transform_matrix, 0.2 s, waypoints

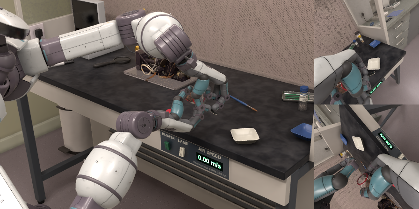R 771 9 123, 47 78 42, 49 16 -85, 44, tips 22 23 153, 30 87 154, 5 88 154. L 820 -70 116, 0 -9 -100, -85 -52 5, 0, tips 24 -45 134, 28 -66 136, 9 -55 79. Camera 749 -1368 744, -6 91 -42, 100 5 -5
right matrix: 0.730 0.495 0.471 0.771 -0.608 0.156 0.778 0.009 0.311 -0.855 0.415 0.123; gripper: 0.044; thumb: 0.022 0.023 0.153; index: 0.030 0.087 0.154; middle: 0.005 0.088 0.154
left matrix: 0.519 -0.855 -0.004 0.820 -0.852 -0.517 -0.088 -0.070 0.073 0.050 -0.996 0.116; gripper: 0.000; thumb: 0.024 -0.045 0.134; index: 0.028 -0.066 0.136; middle: 0.009 -0.055 0.079

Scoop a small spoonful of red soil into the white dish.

right matrix: 0.730 0.495 0.471 0.771 -0.608 0.157 0.778 0.009 0.311 -0.855 0.415 0.123; gripper: 0.029; thumb: 0.024 0.055 0.145; index: 0.029 0.068 0.149; middle: 0.006 0.075 0.151
left matrix: 0.520 -0.854 -0.004 0.820 -0.851 -0.517 -0.089 -0.070 0.074 0.049 -0.996 0.116; thumb: 0.025 -0.053 0.130; index: 0.029 -0.059 0.132
